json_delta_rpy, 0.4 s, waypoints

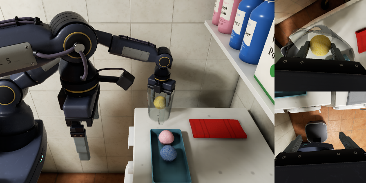R 430 -118 1200, 0 0 -100, 0 -100 0, 110. L 637 334 930, 0 -1 -100, 87 -50 1, 61. Camera 538 -469 1567, -1 81 -59, 100 0 0

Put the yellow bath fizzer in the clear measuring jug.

{"right": {"position": {"x": -0.1, "y": -0.2, "z": 0.0}, "rotation": {"roll": 0.0, "pitch": -0.1, "yaw": 0.0}}, "left": {"position": {"x": -0.1, "y": 0.1, "z": 0.8}, "grip": 0.69}}
